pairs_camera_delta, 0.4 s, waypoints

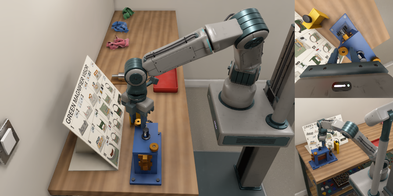R -33 89 912, 2 76 64, 79 39 -48, 37. Base. Camera 1684, -2 -76 -65

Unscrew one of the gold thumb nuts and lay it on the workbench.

position x=+0 y=+0 z=+0 rotation rx=-0.1 ry=+6.1 rz=+4.9 grip=-37 | base forward=+0 left=+0 turn_left=+0.0
